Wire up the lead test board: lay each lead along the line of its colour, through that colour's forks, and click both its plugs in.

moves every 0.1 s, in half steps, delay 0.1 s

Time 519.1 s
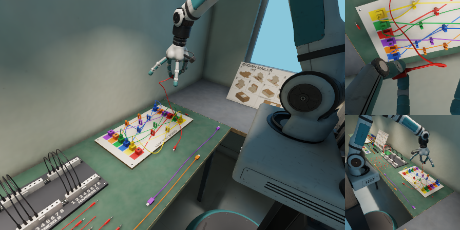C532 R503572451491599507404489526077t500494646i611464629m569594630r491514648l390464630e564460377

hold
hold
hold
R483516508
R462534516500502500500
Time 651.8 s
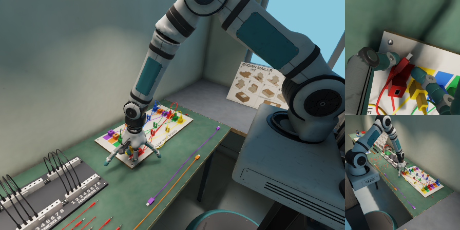C532 R463642385490599504471493595090t500480647i611464630m512517647r431595629l390464631e517490367

R513500495500526502500
R508498499500512500500
hold
hold
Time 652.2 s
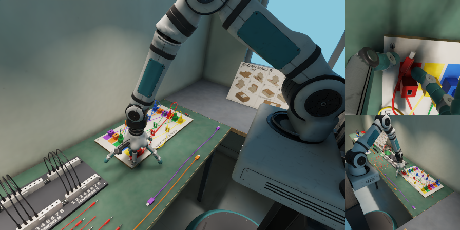C532 R465642383490599506490493599090t500480647i611464630m512517647r431595629l390464631e517489366

hold
hold
hold
hold
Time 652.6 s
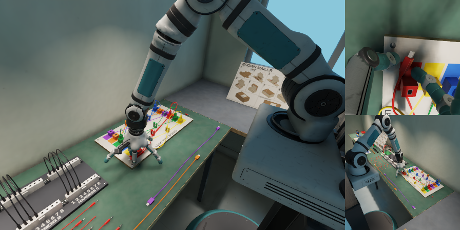C532 R465642383490599506490493599090t500480647i611464630m512517647r431595629l390464631e517489366

hold
Rt500508500
hold
Rt500508500
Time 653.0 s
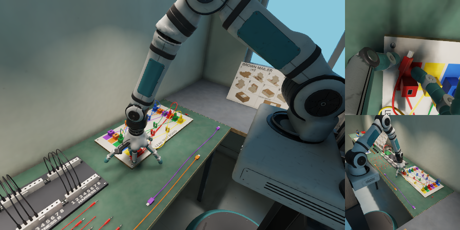C532 R465642383491599506490493599089t500481647i611464630m512517647r431595629l390464631e517489366

Rt500510497
Rt500510496
hold
Rt500505498
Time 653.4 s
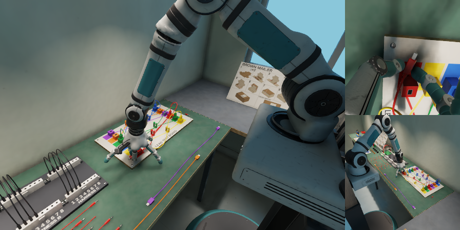C532 R465642383491599506490493599081t500494645i611464630m512517647r431595629l390464631e517489366

Rt500505498m499498499
Rt500504499
R502498500t500502500m499496498
Rt500500501m499495498
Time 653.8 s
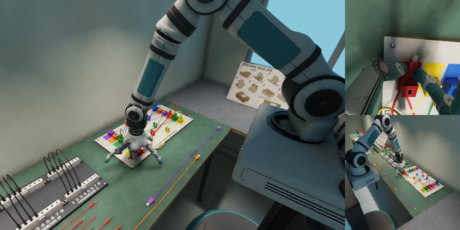C532 R465642383491599506490493599078t500498643i611464630m512518647r431595629l390464631e517489366

Rt500498501m499494497
Rt500497501m498495500
Rt500497500m496495499
Rt500498498
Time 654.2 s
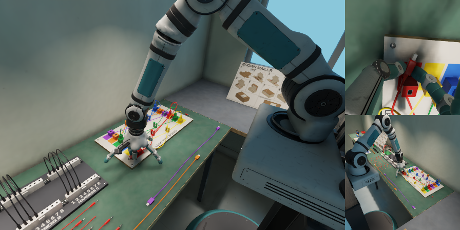C532 R465642383491599506490493599079t500495645i611464630m513516647r431595629l390464631e517489366

Rt500501497m497496498
Rt500504496m498496499
Rt500507497
Rt500506498m498496499
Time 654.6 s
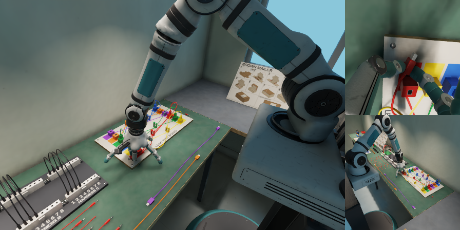C532 R465642383491599506490493599078t500494643i611464630m511514647r431595629l390464631e517489366

hold
hold
hold
R502494500
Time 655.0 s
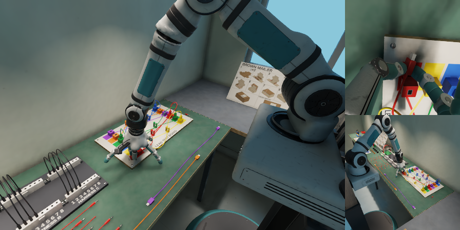C532 R465642383491599506490493599077t500497643i611464630m512515648r431595629l390464631e517489366

R502488500
R504480504504490502500
R507474509508480505500
R509476513510474505500
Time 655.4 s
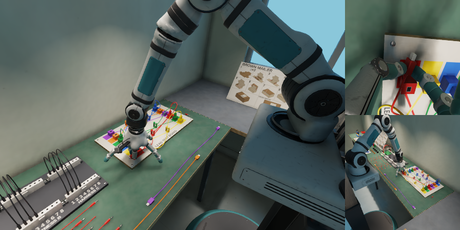C532 R466640384490599507487491599077t500497643i611464630m512515649r431595629l390464631e519488366

R510482515510472505500
R508492515505476507500
R509502513501484506500
R505508509500492504500
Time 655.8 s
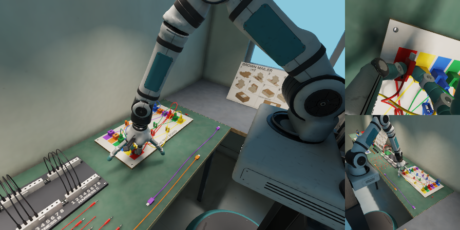C532 R467636387484598511469485594077t500497643i611464630m512515649r431595629l390464631e522484366

R504512502
R502514500498500500500
R502514500
R502510502
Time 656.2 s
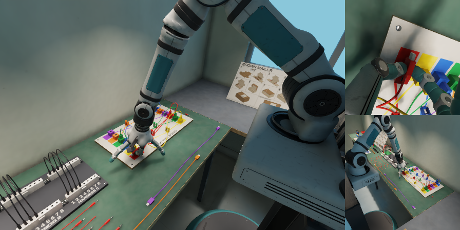C532 R467639387482598509465485593077t500497643i611464630m512515649r431595629l390464631e521486368

hold
R502502500
R502504500
hold
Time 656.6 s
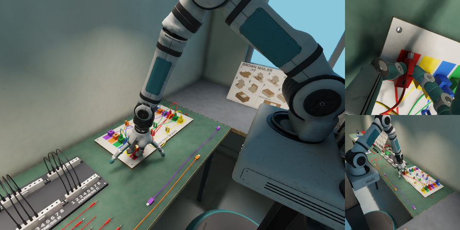C532 R467641387482598509466485593077t500497643i611464630m512515649r431595629l390464631e520487368

hold
hold
R502490500
R504478500500502500500
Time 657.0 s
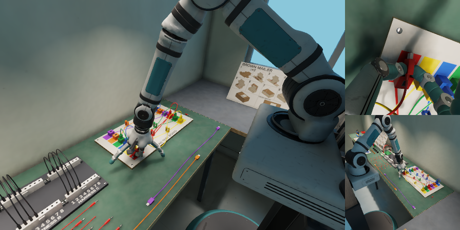C532 R467641387482598509466485593077t500497643i611464630m512515649r431595629l390464631e520487368

R506466503
R509462509502502500500
R522468524
R532478542502500500500
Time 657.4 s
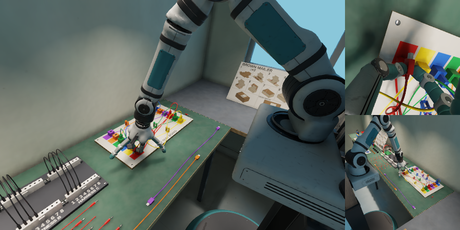C532 R469634389482598510467484593077t500497643i611464630m512515649r431595629l390464631e523483368

R535488546502500500500
R532496542
R525506531
R518510520
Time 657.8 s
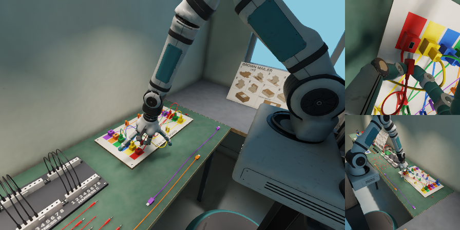C532 R475633398482598511467483593077t500497643i611464630m512515649r431595629l390464631e527480372

R511508509
hold
R502498502
hold
R502500502
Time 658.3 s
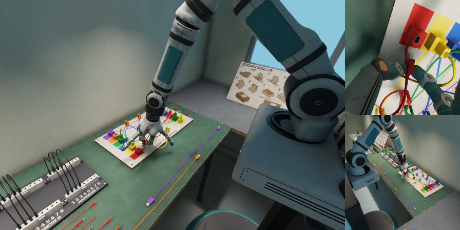C532 R477634400482598511467483593077t500497643i611464630m512515649r431595629l390464631e528481374

R501512506500504504500
R499522510497508506500
R499524506498506504500
R500520500
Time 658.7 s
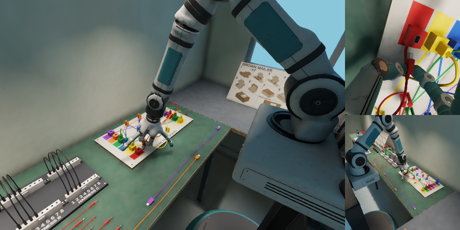C532 R476637401480597511470483594077t500497643i611464630m512515649r431595629l390464631e526483376

R500510498
R498502496
R497498494
R497496492
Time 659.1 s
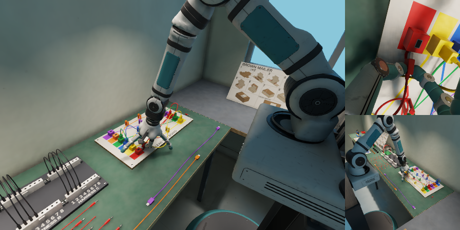C532 R476640401480597511471484594077t500497643i611464630m512515649r431595629l390464631e525485376

R497490492498500502500
R495484491
R493484489500500500500
R493486487
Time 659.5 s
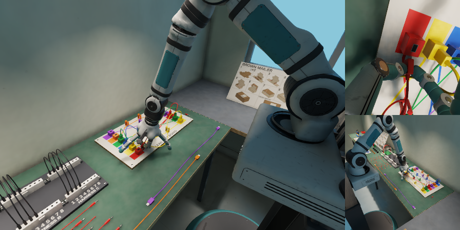C532 R474638399479597510471484594077t500497643i611464630m512515649r431595629l390464631e525484375

R491488487
R491490487
R493494489
R497496492
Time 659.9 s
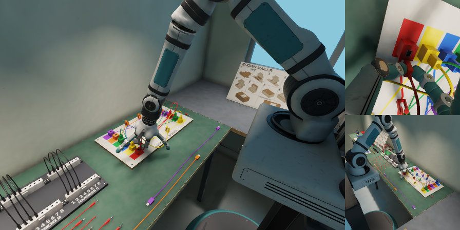C532 R472636396480597510471484594077t500497643i611464630m512515649r431595629l390464631e525483372

hold
hold
R506496505
R509492509
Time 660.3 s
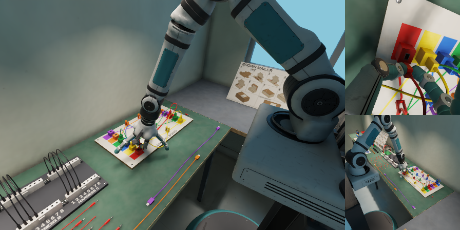C532 R471636395480597510471484594077t500497643i611464630m512515649r431595629l390464631e525482372

R509484509
R506478505502500500500
R502480500
R500488496
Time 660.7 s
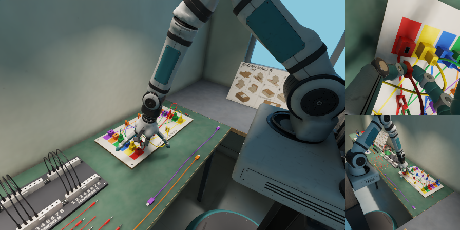C532 R473633396480597511471483594077t500497643i611464630m512515649r431595629l390464631e527480372

R500494498
hold
hold
hold
R495500491
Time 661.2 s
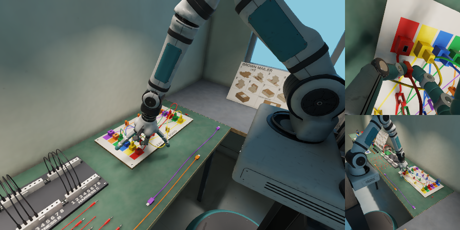C532 R472631396480597511471483594077t500497643i611464630m512515649r431595629l390464631e527479371

R490504485
R488504483
R490502485
R495502491
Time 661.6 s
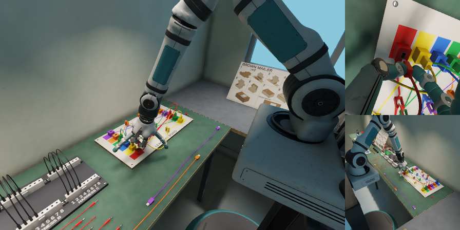C532 R470632393480597511471483594077t500497643i611464630m512515649r431595629l390464631e526480370

R500502498498500500500
hold
hold
hold
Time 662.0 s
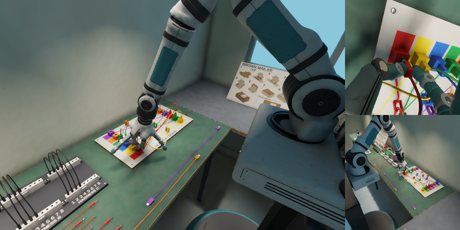C532 R469633392480597511471484594077t500497643i611464630m512515649r431595629l390464631e525481369

R504498498
R506500499
hold
R502502500
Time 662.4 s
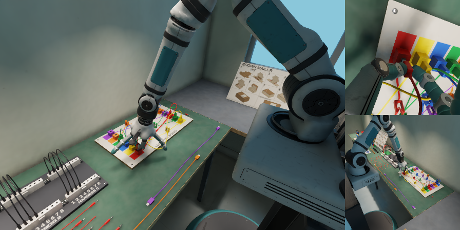C532 R470633392480597510471484594077t500497643i611464630m512515649r431595629l390464631e525481369

R502502500
R502502500
hold
R502500500
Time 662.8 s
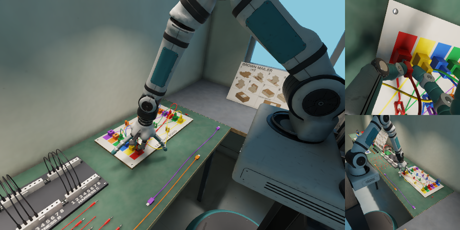C532 R469634392480597510471484594077t500497643i611464630m512515649r431595629l390464631e525481369

hold
hold
R504502500
R504504500
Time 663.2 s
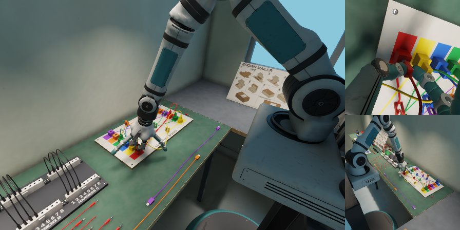C532 R469634392480597511471484594077t500498643i611464630m512515649r431595629l390464631e525482369

R504504500
R504504500
R504504500
R504506500
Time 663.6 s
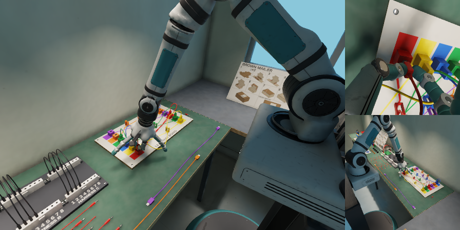C532 R470635392480597511471484594077t500498642i611464630m512515649r431595629l390464631e524482369

R504506500498500500500
R504506500
hold
hold
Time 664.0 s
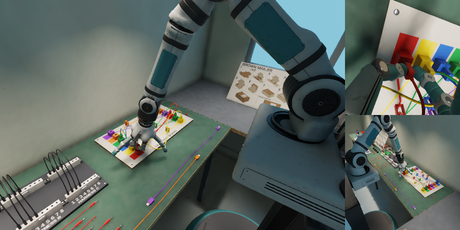C532 R470636392480597510471484594077t500499642i611464630m513515649r431595629l390464631e524483370

hold
R502500500498506500500
R502500500498510500500
hold
hold
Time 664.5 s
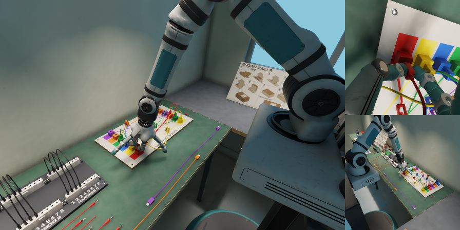C532 R469636392480597510474485595077t500499642i611464630m513515649r431595629l390464631e524483370

R504502498
R504504500
R504506500
hold
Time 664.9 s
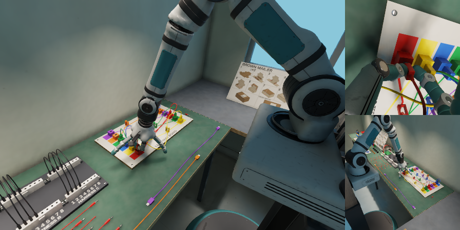C532 R470636392480597510475485596077t500499642i611464630m513515649r431595629l390464631e524483370

hold
hold
R502500500
R502498502
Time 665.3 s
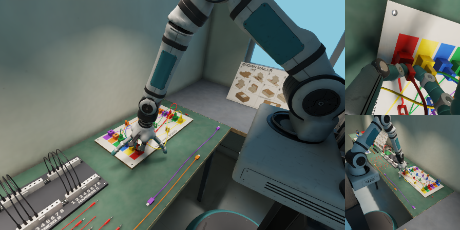C532 R470636392480597510475485596077t500499642i611464630m513515649r431595629l390464631e523483370

hold
hold
hold
Rt500489501m502503500
